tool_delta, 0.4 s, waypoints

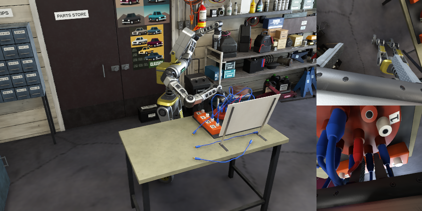R 563 1038 1989, 48 87 7, -16 1 99, 20. L 541 629 2452, 0 100 0, -42 0 -91, 110. Base. Camera 1151, -2 45 89, 100 4 0

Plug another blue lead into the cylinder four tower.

R496499468499506499501 L501500500500500500500 B500500500
